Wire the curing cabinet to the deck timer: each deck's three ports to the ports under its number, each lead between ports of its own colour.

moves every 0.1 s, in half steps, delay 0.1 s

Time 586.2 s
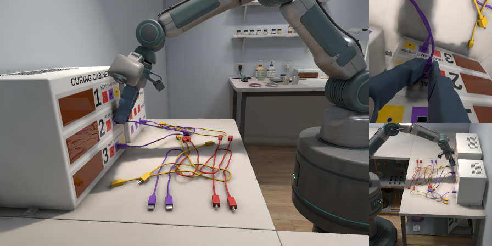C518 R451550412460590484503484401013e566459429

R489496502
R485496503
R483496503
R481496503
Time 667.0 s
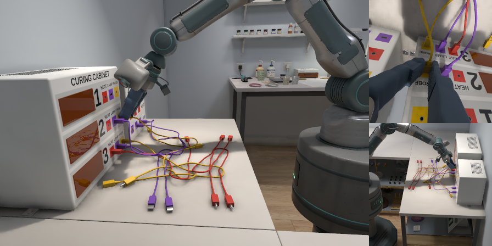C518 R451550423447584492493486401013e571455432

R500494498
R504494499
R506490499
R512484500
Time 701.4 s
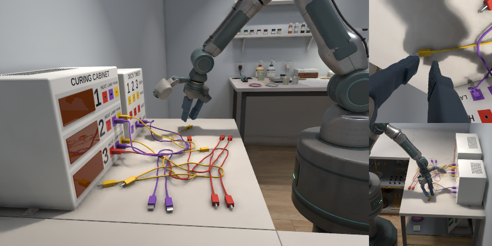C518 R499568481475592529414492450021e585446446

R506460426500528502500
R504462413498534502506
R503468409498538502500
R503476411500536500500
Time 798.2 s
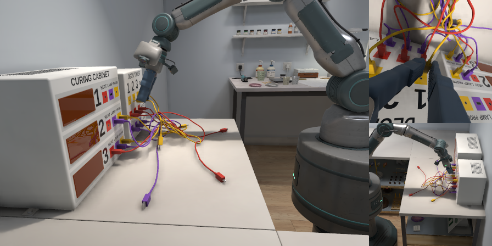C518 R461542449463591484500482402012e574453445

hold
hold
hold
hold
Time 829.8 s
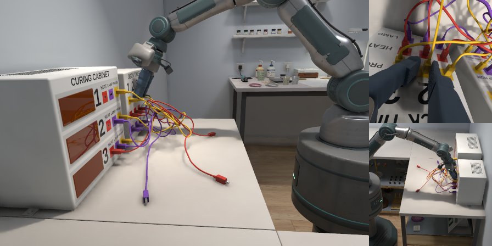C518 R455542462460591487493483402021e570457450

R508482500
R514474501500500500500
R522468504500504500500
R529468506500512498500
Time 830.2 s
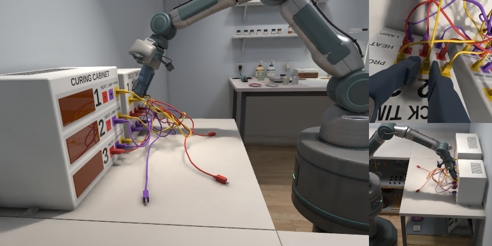C518 R457538462459591488492483402021e573455449

R538476505500524498500
R544488502501536496500
R553500500499548494500
R557510499499554494500
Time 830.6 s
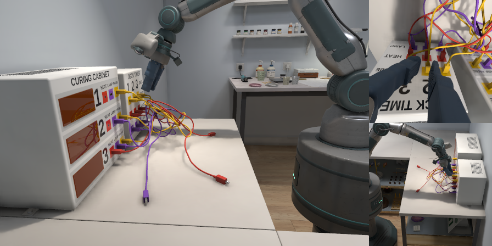C518 R466536463460592498467484407021e581448446

R558516497499558494500
R557520499499560494500
R555522498497558493500
R555524498497558495500
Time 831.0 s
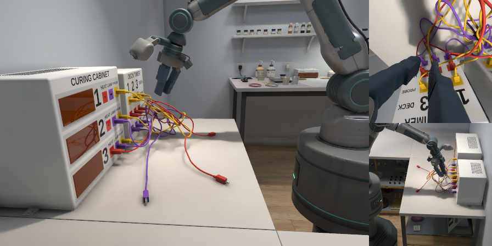C518 R478540462467593513430485430021e587445442

R555526498497560495500
R556528496495560495500
R554530496495558495500
R554530496495558495500
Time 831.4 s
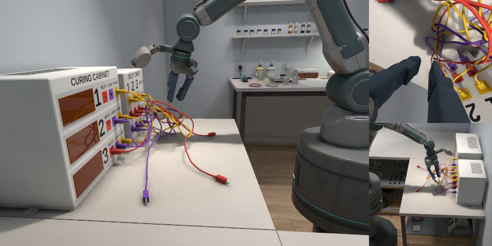C518 R489547462478595522407486467021e589444439

R554530496494560497500
R554530496494560497506
R556530496494558497500
R554532496494558499500
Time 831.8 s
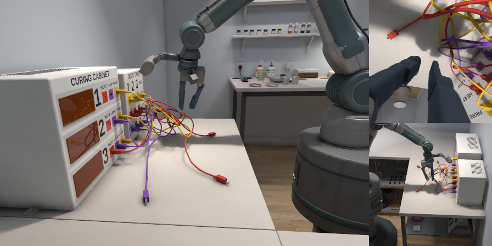C518 R500554461490596525401487511022e588444438

R556532494494560501500
R554534494494558501500
R554536496494556501500
R551538498494554501500
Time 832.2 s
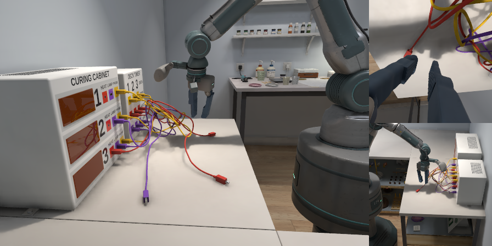C518 R511562460500597523415488552027e588444439

R545540498494546501500
R536540501496534501500
R524536503498520500500
R516528503500508500500
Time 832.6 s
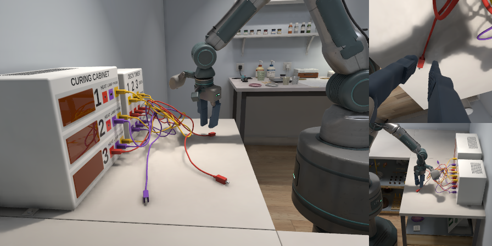C518 R518571460505598519432489573027e587445440

R507514503500502500500
hold
hold
hold
R502500498508500491494
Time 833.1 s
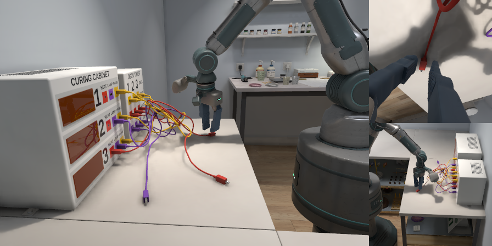C518 R519573460505598519433489573027e586445440

R502502498516500483500
R501502496520500479500
R503502496520500479500
R506506499513500486500
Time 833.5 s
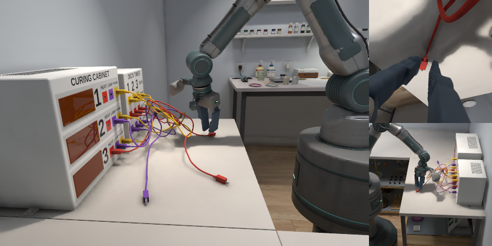C518 R519574459517594529432489572021e578450437

R507510503
R511512506
R513514507
R511514504
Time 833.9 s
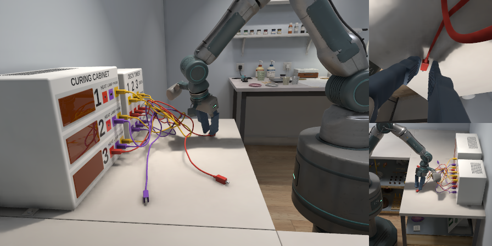C518 R521576460521592533431490572021e576451436

R509512504
hold
hold
R502498502500500500479
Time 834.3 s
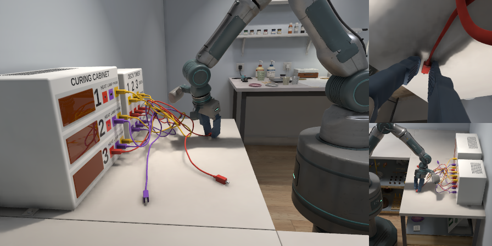C518 R522579460521592533431490572021e576451437

hold
hold
hold
hold
hold
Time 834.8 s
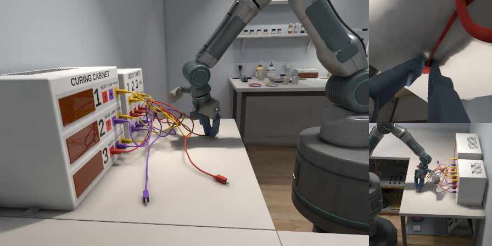C518 R522579460521592533431490572013e576452437

hold
R502492500
R502484500
R504470501
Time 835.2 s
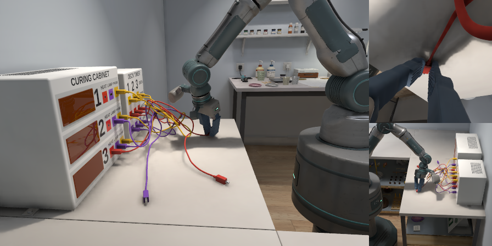C518 R522577460521592533431490572013e576451437

R504464501
R502474500
hold
hold
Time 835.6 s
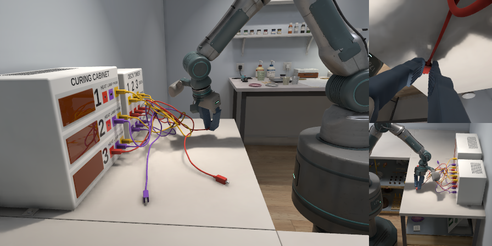C518 R522573460521592533431490572013e579449437

hold
R500476498500498500500
R495456493500492500500
R486444479500478500500
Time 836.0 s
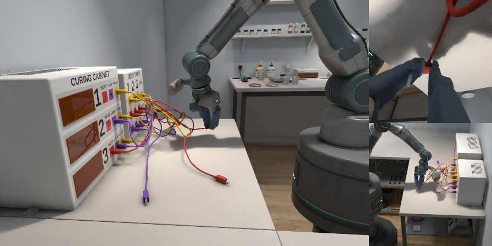C518 R521568460520592533429490570013e581448436

R476444467502464498500
R464448454502452498500
R459456447502444498500
R456462445502440498500
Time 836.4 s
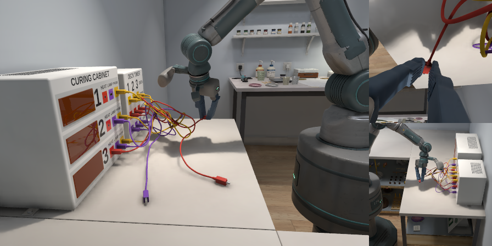C518 R514558451509591540410490543013e586445431

R454466444502440500500
R452470444502440500500
R452474442502442500500
R450478442502442500500
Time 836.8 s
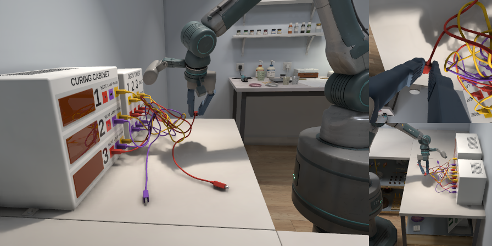C518 R503552438491590542400491499013e589444426

R448480441502440500500
R448482441502440502500
R448484441502442502500
R446484441502440502500
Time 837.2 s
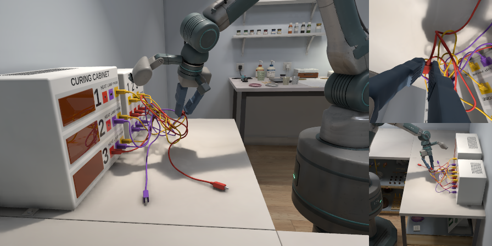C518 R492548425473589537411491456013e589444423

R446486441502440502500
R446486441502440502500
R444486442502440502500
R441490446502442502500
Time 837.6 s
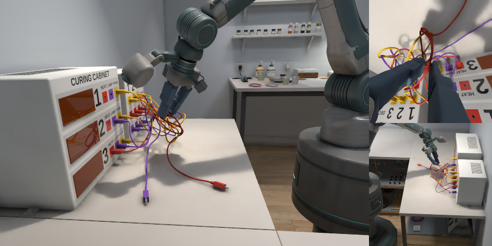C518 R479546412459588523439492421013e587445421

R438492450501442504500
R435500457501442504500
R433508467499444504500
R435518479500454502500
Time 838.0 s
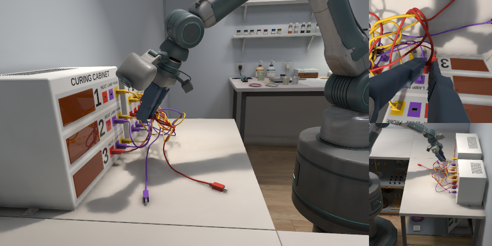C518 R465547403451587505477493403013e580450421

R441520491500468502500
R456514498500482502500
R471508503500492502500
hold
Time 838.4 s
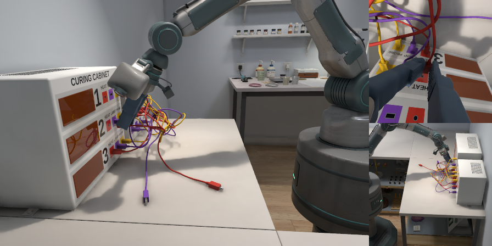C518 R454550402451587497493493401013e572455421

R500500502
hold
hold
R496496501
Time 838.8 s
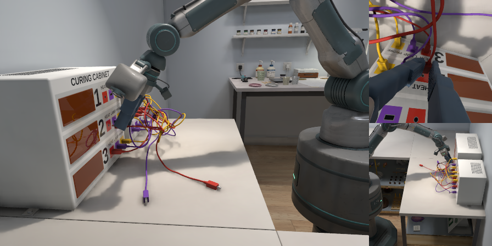C518 R454551402450587497493493400013e572456421

R492496500
R489496502
R491496502
R491498502
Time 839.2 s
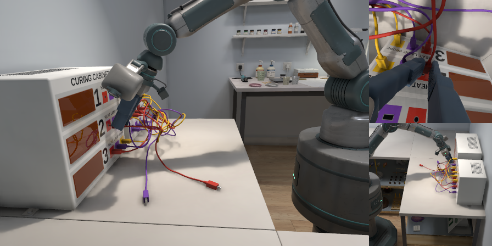C518 R451551402451587497493493401013e570457421

R492498500500498502500
R494498501
hold
hold
R492498500
